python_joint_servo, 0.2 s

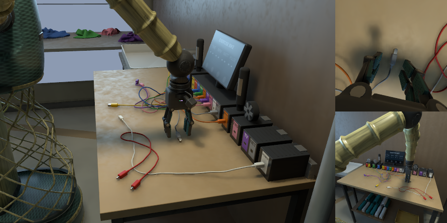R joints 132 40 5 95 -48 -42 96, 729 -516 30, -1 0 -100, -100 -9 1, 56. Torso joints 660. Base. Camera 564 -1401 523, 13 89 -43, 99 -13 2
arm.servo_j([2.311, 0.695, 0.087, 1.662, -0.835, -0.740, 1.668])
arm.gripper.move(0.056)
torso.move(0.660)
base.move(0.000, 0.000, 0.000)

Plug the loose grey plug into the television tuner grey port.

arm.servo_j([2.278, 0.698, 0.132, 1.614, -0.836, -0.772, 1.622])
